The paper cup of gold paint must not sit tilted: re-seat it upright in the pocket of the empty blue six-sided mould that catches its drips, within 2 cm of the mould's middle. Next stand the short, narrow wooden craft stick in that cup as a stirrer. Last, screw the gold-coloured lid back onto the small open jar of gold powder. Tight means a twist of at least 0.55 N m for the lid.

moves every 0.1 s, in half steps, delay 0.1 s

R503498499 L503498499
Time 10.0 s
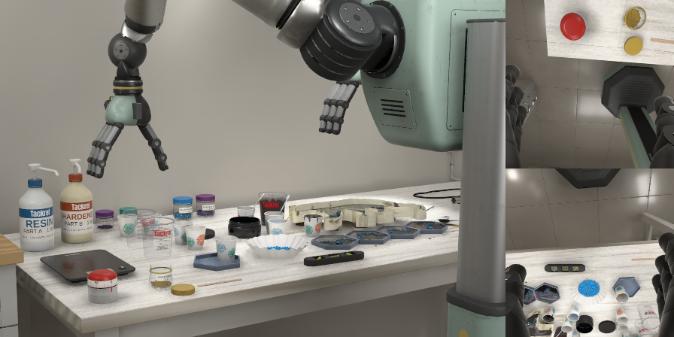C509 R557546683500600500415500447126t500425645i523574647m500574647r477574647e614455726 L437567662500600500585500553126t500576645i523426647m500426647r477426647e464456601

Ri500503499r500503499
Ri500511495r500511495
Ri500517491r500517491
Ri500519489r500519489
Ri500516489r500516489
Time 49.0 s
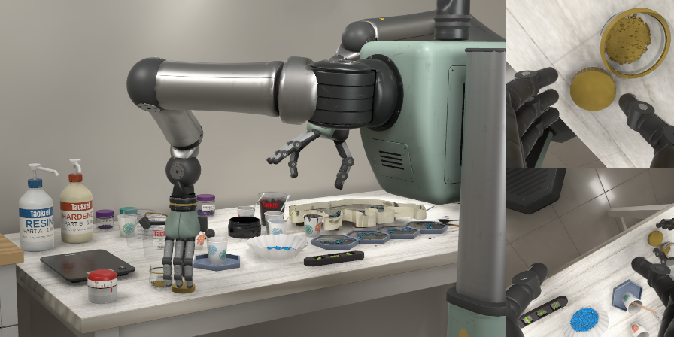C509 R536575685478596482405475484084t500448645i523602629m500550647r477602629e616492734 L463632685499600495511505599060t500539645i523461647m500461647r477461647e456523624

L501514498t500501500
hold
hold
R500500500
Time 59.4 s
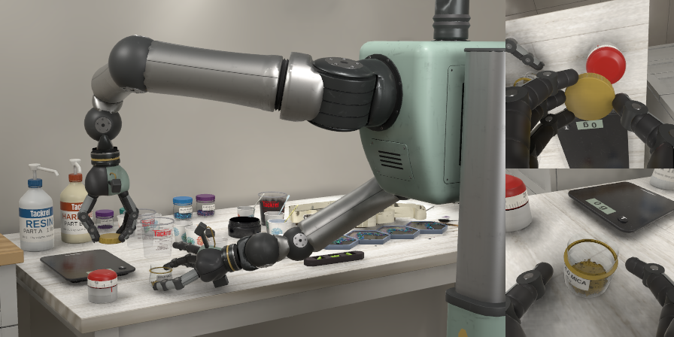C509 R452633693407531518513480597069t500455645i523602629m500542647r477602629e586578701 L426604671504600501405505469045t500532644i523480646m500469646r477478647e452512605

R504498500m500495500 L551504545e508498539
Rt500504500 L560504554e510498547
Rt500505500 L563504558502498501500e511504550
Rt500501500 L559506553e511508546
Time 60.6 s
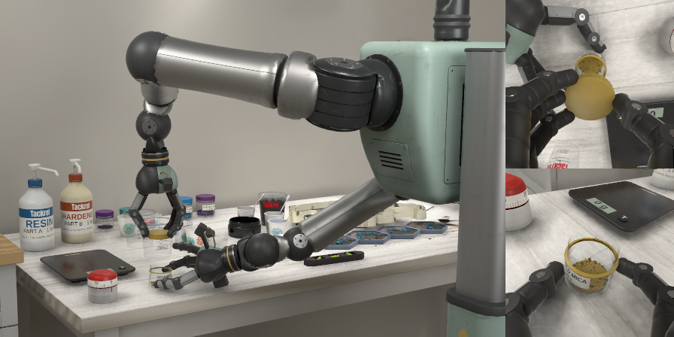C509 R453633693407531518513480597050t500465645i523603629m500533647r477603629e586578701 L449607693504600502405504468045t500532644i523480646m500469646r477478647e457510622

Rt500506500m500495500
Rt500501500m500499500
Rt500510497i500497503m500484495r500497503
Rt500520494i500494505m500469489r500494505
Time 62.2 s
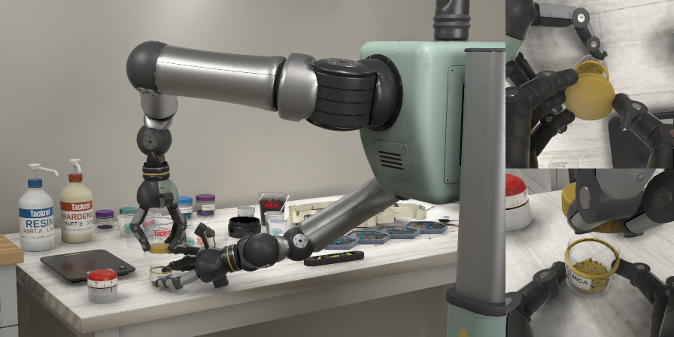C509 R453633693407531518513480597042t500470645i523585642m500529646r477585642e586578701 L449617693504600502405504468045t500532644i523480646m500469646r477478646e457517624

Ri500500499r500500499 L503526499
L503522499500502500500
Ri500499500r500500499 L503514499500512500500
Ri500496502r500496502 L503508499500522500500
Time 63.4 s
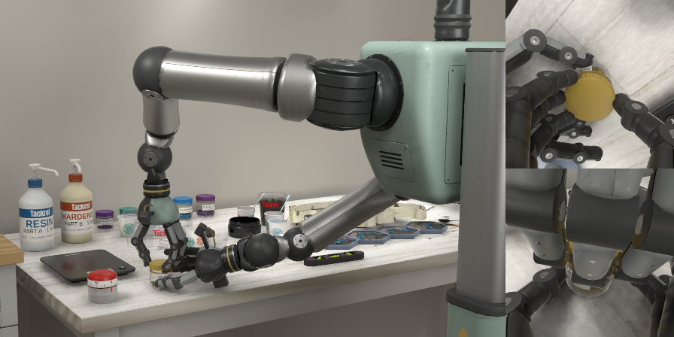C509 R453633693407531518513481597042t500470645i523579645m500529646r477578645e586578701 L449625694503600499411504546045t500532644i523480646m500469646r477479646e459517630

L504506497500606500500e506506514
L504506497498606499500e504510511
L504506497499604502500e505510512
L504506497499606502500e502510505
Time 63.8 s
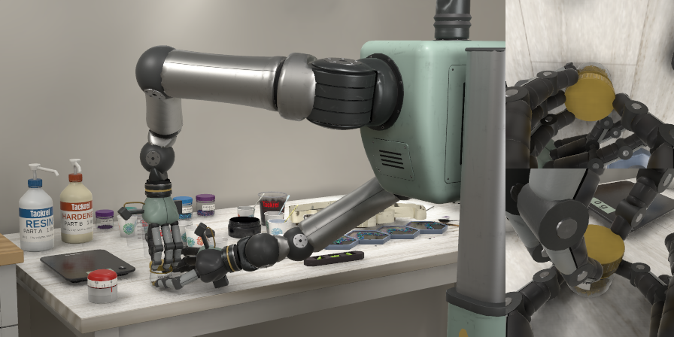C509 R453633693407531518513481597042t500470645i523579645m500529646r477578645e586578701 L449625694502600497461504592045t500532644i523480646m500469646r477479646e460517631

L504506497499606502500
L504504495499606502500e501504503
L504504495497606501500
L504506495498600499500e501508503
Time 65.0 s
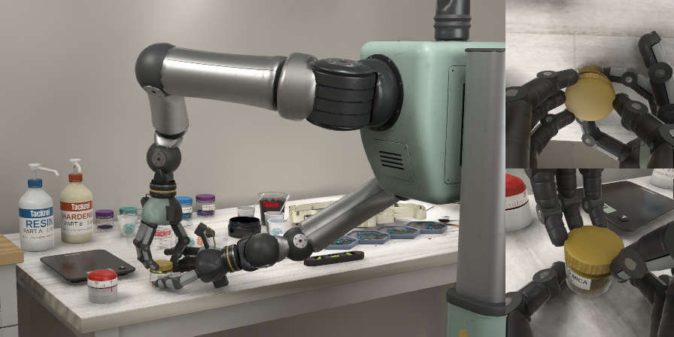C509 R453633693407531518513481597042t500470645i523579645m500529646r477578645e586578701 L450625694496600498587504548045t500532644i523480646m500469646r477479646e460516630

hold
Lt500480495i500509498m500512498r500511497
Lt500493499i500503499m500504499r500504499
Lt500501500i500499500m500499500r500499500
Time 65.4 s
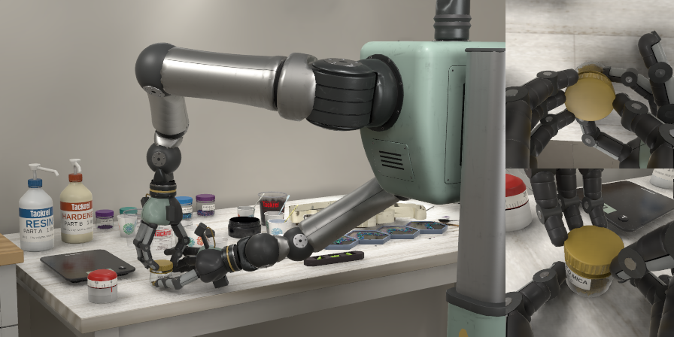C509 R453633693407531518513481597042t500470645i523579645m500529646r477578645e586578701 L450625694496600498587504548045t500532644i523480646m500469646r477479646e460516630

hold
Li500499500m500499500r500499500
Lt500500499i500499500m500499500r500499500
Lt500502500i500497500m500497500r500497500
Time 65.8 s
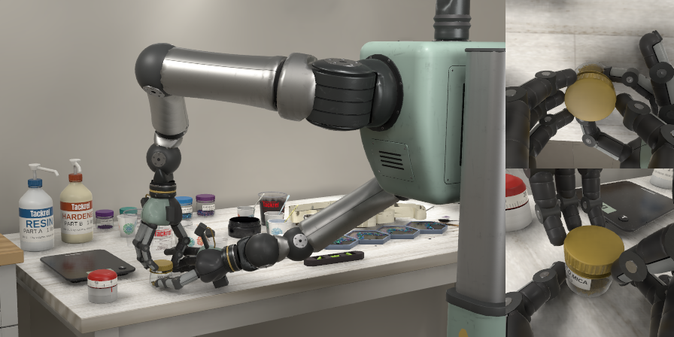C509 R453633693407531518513480597042t500470645i523579645m500529646r477578645e586578701 L449625694496600498587504548049t500534645i523479646m500467646r477477646e460516630

Lt500507500i500491500m500493500r500490500
Lt500510500i500483500m500492500r500486500
Lt500507500i500484499m500495500
Lt500503500i500491500
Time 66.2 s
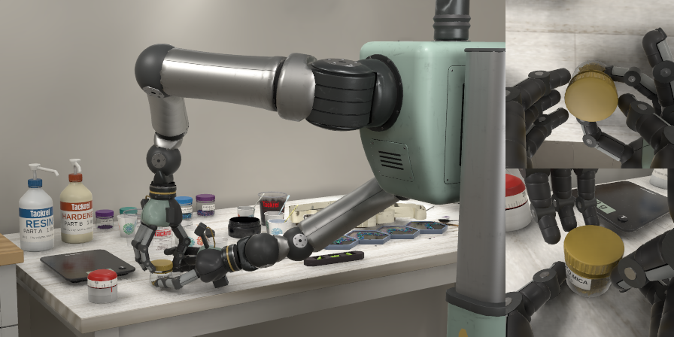C509 R453633693407531519513480597042t500470645i523579645m500529646r477578645e586578701 L449626694496600498587504548060t500539644i523470647m500462646r477469646e460516630

Li500498500m500501500
L504496500500498500500t500500501m500502501
L502494501502486496500
L501492503505470494500
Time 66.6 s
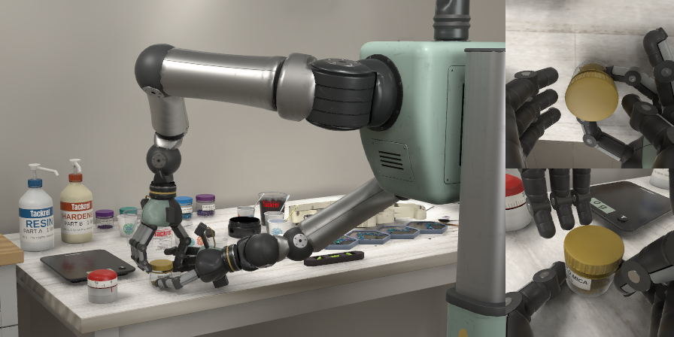C509 R453633694407531519513480597042t500470645i523579645m500529646r477578645e586578701 L450626694497600498587504550063t500542645i523462646m500461647r477463646e459516630

L500494500504450495500m500501500
L501496498503432499500
L502498501500416500500t500501500
L502498501500406500500t500502500
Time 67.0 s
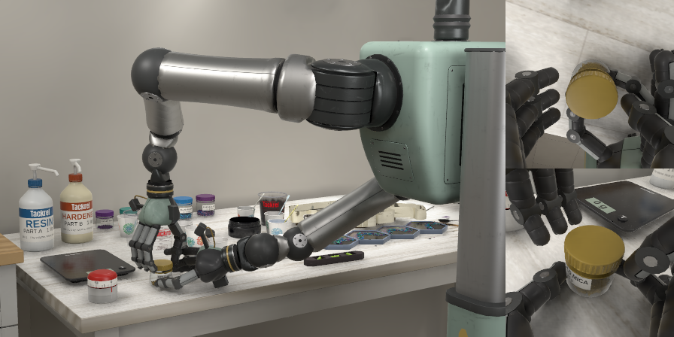C509 R453633694407531518513480597042t500470644i523579645m500529646r477578645e586578701 L449625694500600500564500576061t500541645i523462646m500462647r477462646e458518628

L501500498500400500500
L501500498500398500500
L503498499500398500500t500499500
L504498497500400500500t500498500
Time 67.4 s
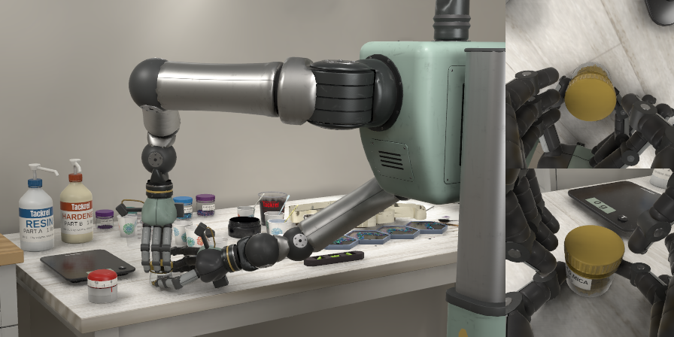C509 R453633693407531518513480597041t500470644i523579645m500529646r477578645e586578701 L449625694500600500496500600062t500542645i523462646m500462647r477462646e457523626

L504498497500400500500e498512504
L503498499500400500500e501502507
L503496499500400500500
L504496500500400500500e504496506
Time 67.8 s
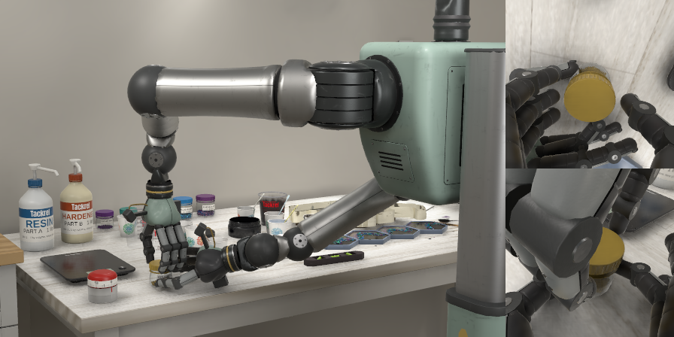C509 R453633693407531518513480597041t500470644i523579645m500529646r477578645e586578701 L449625694500600500428500569061t500541645i523462646m500462647r477462646e457526625

L503498499500398500500
L503498499500404500500e501506507
L502502496500424500500e501500507
L503502499500452500500
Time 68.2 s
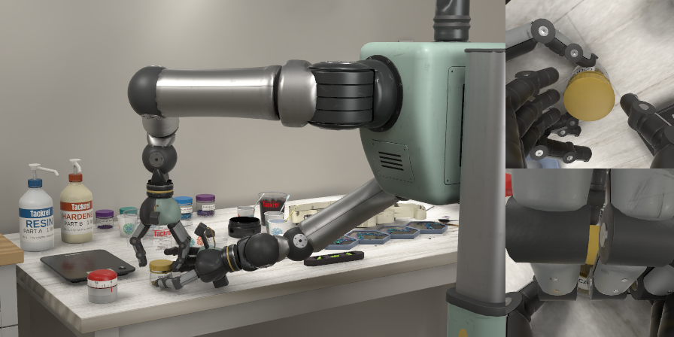C509 R453633693407531519513480597041t500470644i523579645m500529646r477578645e586578701 L449625693500600500400500501061t500540645i523462646m500462647r477463646e457526625

L505500503500478500500
Lr500499501
Lr500498501
Lt500498500i500502501m500502500r500501501
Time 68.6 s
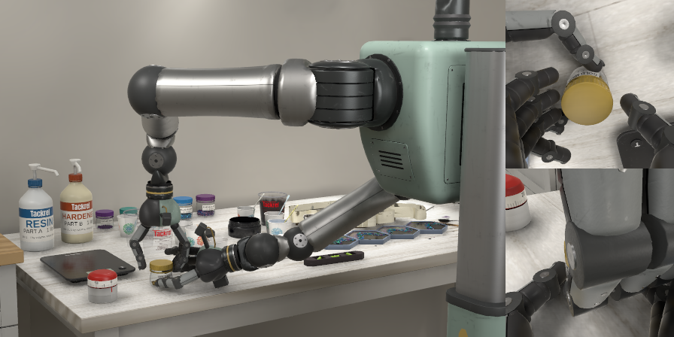C509 R453633694407531518513481597041t500470644i523580645m500529646r477578645e586578701 L449626693500600500402500479061t500540645i523462646m500462647r477463646e457526625

Lt500495500i500505500m500505500r500505500
Lt500492500i500508500m500509500r500508500
Lt500489500i500510500m500510500r500506500
Lt500495500i500505500m500505500r500506500
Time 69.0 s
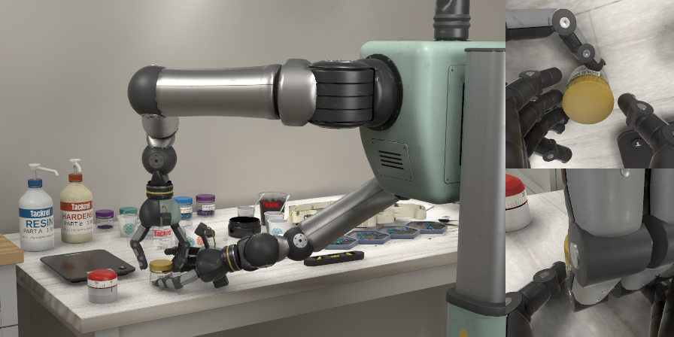C509 R453633694407531518513481597041t500470644i523579645m500529646r477578645e586578701 L450625694500600500402500479053t500537645i523466647m500466647r477468647e457526625

L503498499500498500500t500500499i500505500m500499500
Lt500490497i500503499m500507498r500504499
Lt500479494i500508498m500512497r500509497
L502500501500504500500t500472491i500511497m500517496r500512496
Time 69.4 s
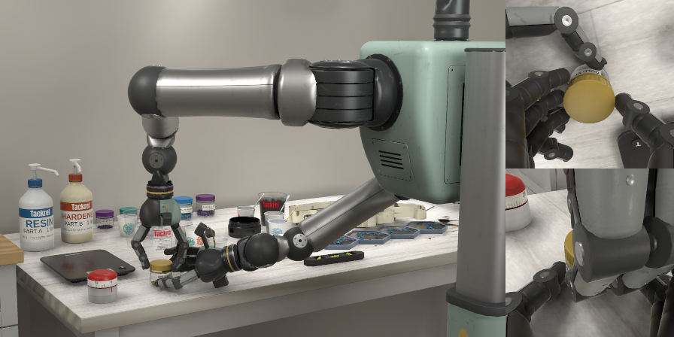C509 R453633693407531518513480597042t500470644i523579645m500530646r477578645e586578701 L450626694500600500402500479047t500532645i523474646m500468647r477474647e457526625

L502502501500516500500m500518496
L504504500500534500500t500474491i500508498m500521495r500513497
L504506500502564501500
L504504497499590502500e505482513
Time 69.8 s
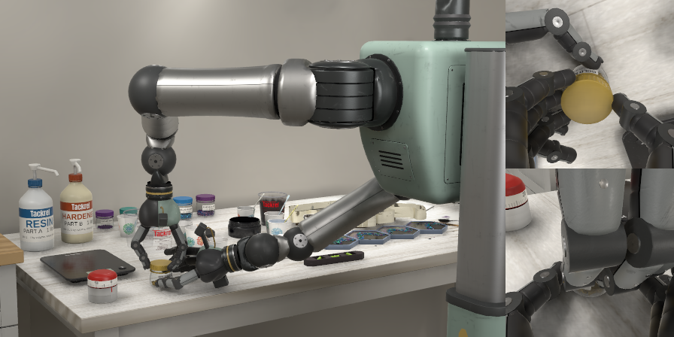C509 R453633693407531519513480597042t500470644i523579645m500530646r477578645e586578701 L449626694500600500400500491045t500530644i523478645m500467647r477475646e457526626

L504504497499602502500m500521495
L505504498500606500500
L504504497500606500500
L504504497499606502500
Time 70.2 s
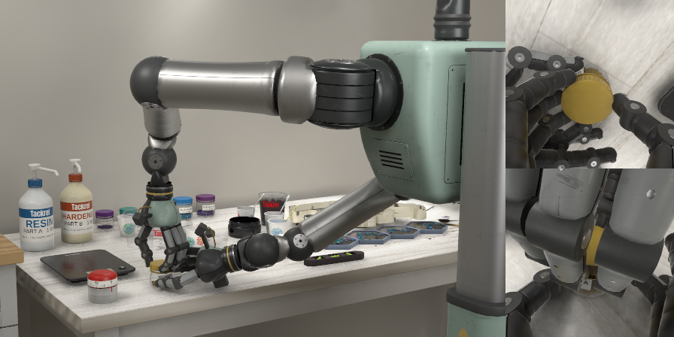C509 R453633693407531519513480597042t500470644i523579645m500530646r477578645e586578701 L449626694500600501419500559045t500530644i523478645m500468647r477476646e458521627

L504504495499606502500
L504504495498604499500
L504504495498592499500e505496512
R502498501500500500500 L504502495499580502500e501506503
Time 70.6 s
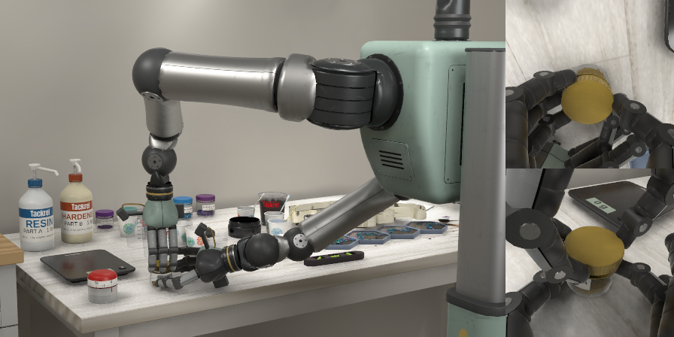C509 R453633693407531519513480597041t500470644i523579645m500529646r477578645e586578701 L449626694500600500484500599045t500530644i523478645m500468647r477476646e459518629

L504502497500572500500
Ri500501499m500463485 L505504498500562500500
L505502498500552500500
Rt500528490i500500499m500465487 L505502498500544500500e502508505
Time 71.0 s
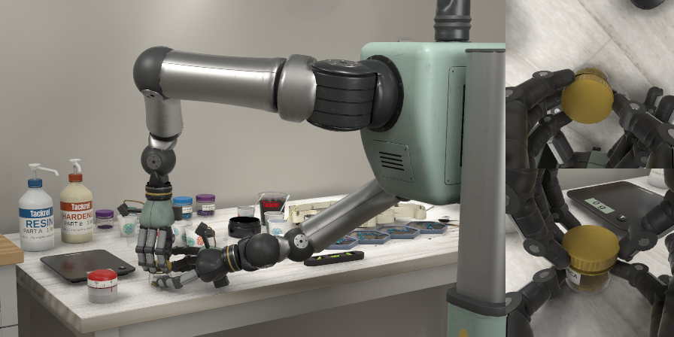C509 R453633693407530520515481597039t500469645i523579645m500526644r477578645e586578701 L449626694500600501538500592044t500529644i523477646m500467647r477477646e459517629

L505504498500528500500i500510497m500522495r500509497
Ri500499500m500467488 L505504498
Rt500525491m500469489
Rm500468488
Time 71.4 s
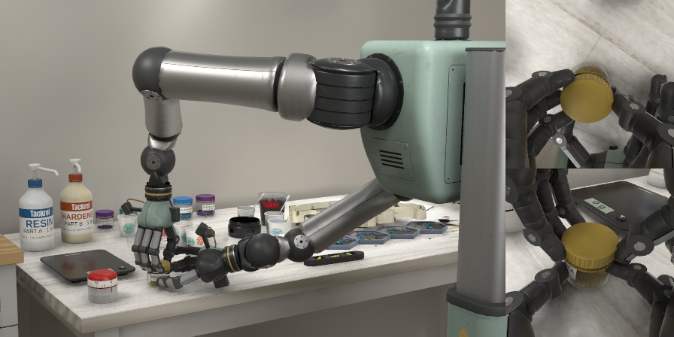C509 R453633693407530520515481597035t500472644i523578645m500525644r477578645e586578701 L449626694500600501551499586044t500529644i523477645m500467647r477477646e459517628

L509502500498506499500
Rt500520493i500501500m500473491r500501499 L508504497498512499500
Rt500519494i500503499m500474492r500503499 L508506497500518500500
L508506497500522500500
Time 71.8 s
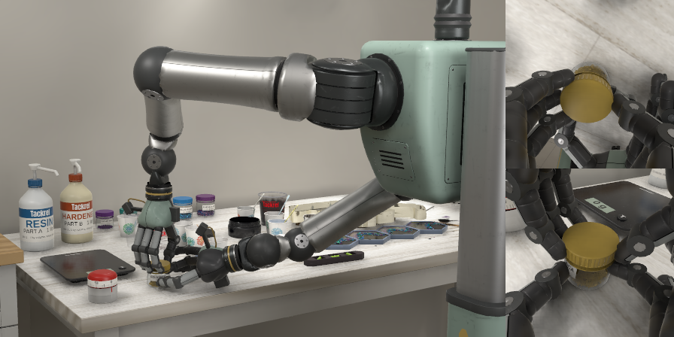C509 R453633693407531519514481597035t500472644i523579644m500525644r477578645e586578701 L449626694499600500555500584044t500529644i523477645m500467647r477477646e459517629

Rt500518494i500503499m500477493r500504498 L508508497499520497500e502512505
L508508497499514497500e502512505
Ri500502499r500502498 Le501510503
hold
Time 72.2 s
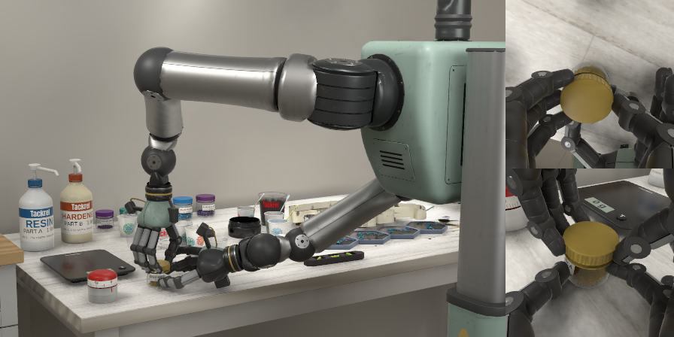C509 R454633693407531520514481597034t500472644i523582643m500524644r477582643e587578701 L448626694499600500562500578044t500529644i523476645m500467647r477477646e459518629

Lt500476492i500511497m500523494
L510508498498508499500
R492498503 L510508498498520499500
R490498502 L510508498499534497500
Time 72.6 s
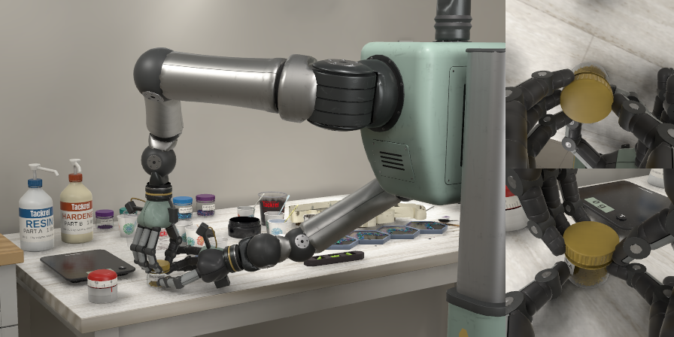C509 R454633693407531520514481597034t500472644i523583643m500524644r477583642e587578701 L448626694499600500563501577044t500529644i523476645m500467647r477477646e459518629

R488498503 L511508496499540497500e499506502
Ri500501499m500479494r500501500e493500488 L512510495499542497500e498514499
Rt500511497i500502499m500484496r500502500 L513510495499542497500
R490498502t500506499i500504498m500491500r500503499 L515510496499540497500t500476491i500511497m500520496r500511497
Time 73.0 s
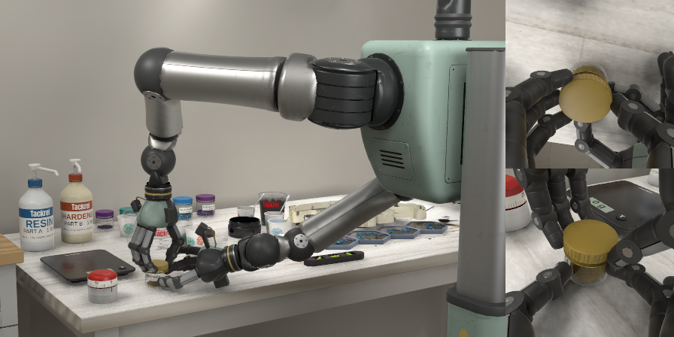C509 R453633693407531520514481597031t500474644i523583643m500523643r477583642e586579700 L448626694499600500580501560044t500527644i523475645m500466647r477476646e459518629

Rt500502500i500506497m500497501r500505497 L515510496499526497500
Rt500502500i500507496m500495500r500506496
Ri500506496r500507496 L512510495
Ri500505496r500506496
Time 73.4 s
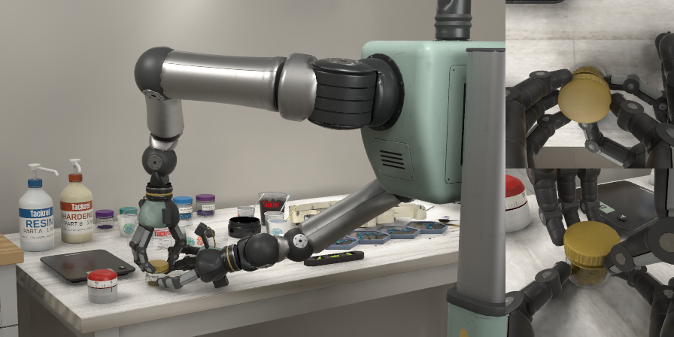C509 R453633693407531519514481597035t500472644i523589639m500525644r477589639e586579700 L448626694498600500589501546044t500527644i523475645m500465647r477475646e459518630

Rt500503499i500503498m500496500r500502498
Rt500501500i500499501m500499500r500498501 L511508496
Rt500500499i500497502m500501500r500497502 L511506496
Rt500499500
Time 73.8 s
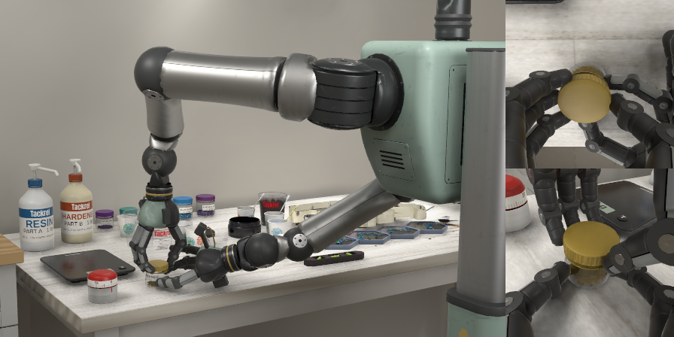C509 R453633693407531519513481597036t500471645i523594636m500525644r477593637e586579700 L448626694498600500589501546044t500527644i523475645m500465647r477475646e459518630

Rm500501501 L512506495499500497500
Rt500499500m500501501 L512504495499486497500
Rt500497500m500503501 L511502496500474496500
Rt500492501i500504497m500508502r500504498 L511502496500480496500
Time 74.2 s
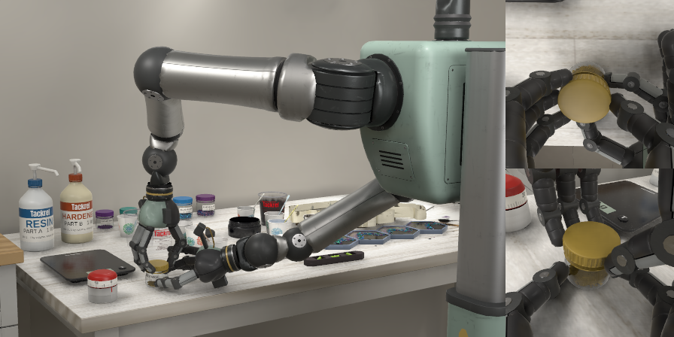C509 R452633693407531519513480597040t500469644i523590638m500528644r477590638e586579700 L448626694498600500585502552044t500527644i523475645m500465647r477475646e459518629

Rt500490500i500508494m500511502r500508495 L509502495
Rt500490500i500509493m500510502r500508493
Rt500496500i500507495m500504501
Rt500500501i500505496m500499500r500504497
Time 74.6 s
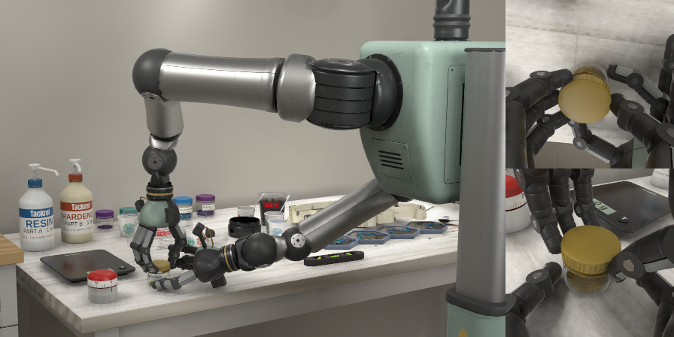C509 R451633694407531519513480597059t500461645i523597634m500538646r477597634e586579700 L449626694499600500582500557044t500527644i523475645m500465647r477475646e459518629

Rt500502500m500498500
Ri500502498
R504498502t500501500r500504496
Rr500504496 Lt500477492m500522496r500513496
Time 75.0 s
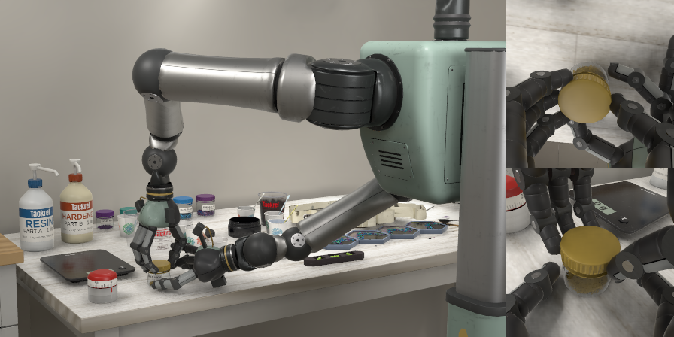C509 R452633694407531519513480597058t500461645i523602630m500537647r477599633e586578700 L449626694500600500582500557044t500527644i523475645m500465647r477475646e459518629

hold
Rr500502498
hold
L504500497t500488496i500505499m500511498r500507498
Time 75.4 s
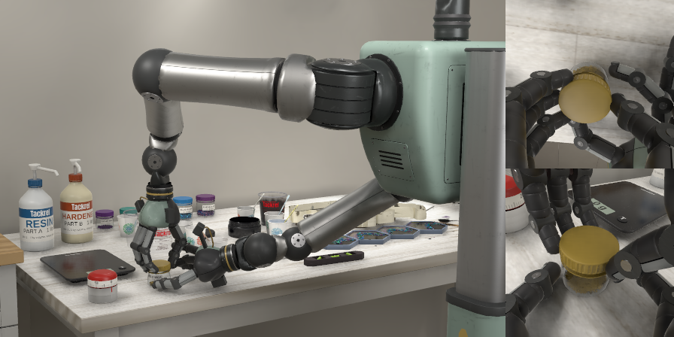C509 R452633694407531519513480597058t500461645i523603629m500537647r477598633e586578700 L449626694500600500582500557044t500527644i523476645m500465647r477475646e459518629

Rr500505495 L504500497500500500500t500499500i500499500m500500501r500500501
L504498497t500501500m500499500r500499500
Li500499500m500499500r500499500
Li500499500m500499500r500499500
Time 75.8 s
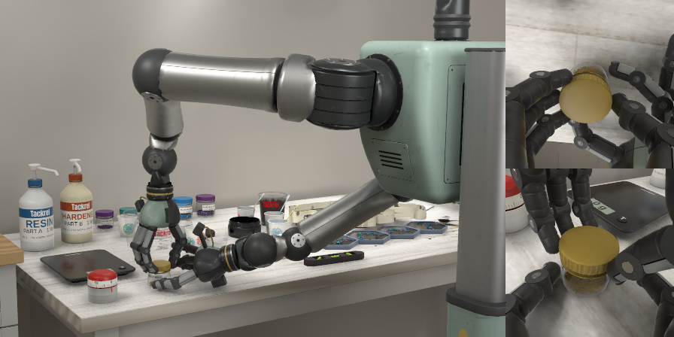C509 R452633694407531519513480597058t500461645i523603629m500537647r477598633e586578700 L449626694500600500582500557048t500529644i523474645m500464647r477474646e459518629

Lt500501500i500498500m500499500r500499500
Lt500505500i500494500m500495500r500494500
Lt500509501i500489501m500494500r500489500
Li500488501r500488500
